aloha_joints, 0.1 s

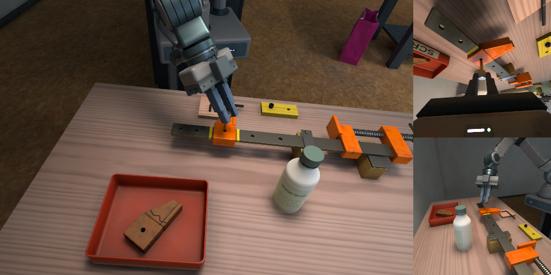R joints 52 43 58 102 -18 25 -35, 662 -17 118, 48 37 -79, -62 79 0, 17. Torso joints 467. Camera 1030 -160 475, -65 18 -74, 20 98 5
[0.905, 0.747, 1.006, 1.783, -0.316, 0.436, -0.604, 0.15, 0.467]

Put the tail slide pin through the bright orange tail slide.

[0.905, 0.751, 1.004, 1.787, -0.320, 0.421, -0.607, 0.12, 0.467]
